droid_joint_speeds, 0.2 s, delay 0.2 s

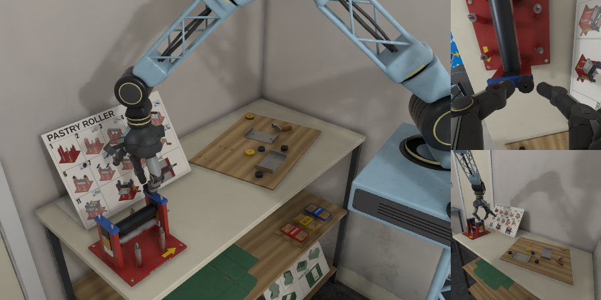R joints -31 43 1 92 -1 45 48, 677 379 1025, -1 0 -100, 96 -27 0, 32, tips 0 -29 176, 30 124 157, 0 27 178, -30 122 159. Torso joints 614. Camera -66 1014 1707, 51 -68 -52, -80 -60 -1

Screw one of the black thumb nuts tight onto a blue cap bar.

[0.33, 0.04, 0.46, -0.01, -0.40, 0.05, -1.56, 0.79, 0.000, 0.000, 0.000, 0.000, 0.000, 0.000, 0.000, 0.000, 0.000, 0.000, 0.000, 0.000, 0.000]
